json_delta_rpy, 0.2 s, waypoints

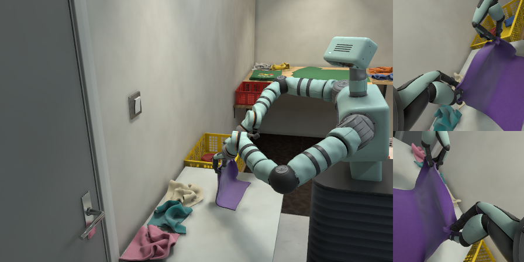R 553 -29 255, 7 4 -100, 91 42 8, 0, tips 10 25 104, 17 36 103, 6 39 106. L 553 160 268, 4 -3 -100, -90 43 -5, 0, tips 18 -51 98, 19 -63 108, 4 -37 102. Base. Camera 214 1523 997, 28 -89 -36, -96 -29 -3

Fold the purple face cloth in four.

{"right": {"position": {"x": 17.8, "y": -0.3, "z": -16.6}, "rotation": {"roll": 0.1, "pitch": -0.2, "yaw": -0.1}, "thumb": {"thumb_x": 4.6, "thumb_y": 21.5, "thumb_z": -7.8}, "index": {"index_x": -1.0, "index_y": -10.4, "index_z": -5.2}, "middle": {"middle_x": -2.4, "middle_y": -7.8, "middle_z": -4.7}}, "left": {"position": {"x": 17.7, "y": -0.3, "z": -16.7}, "rotation": {"roll": 0.0, "pitch": -0.3, "yaw": 0.1}, "thumb": {"thumb_x": -2.6, "thumb_y": -4.7, "thumb_z": -3.3}, "index": {"index_x": -0.2, "index_y": 10.8, "index_z": -1.9}, "middle": {"middle_x": 0.3, "middle_y": 1.7, "middle_z": -1.1}}, "base": {"forward": 0.0, "left": 0.1, "turn_left": 0.0}}
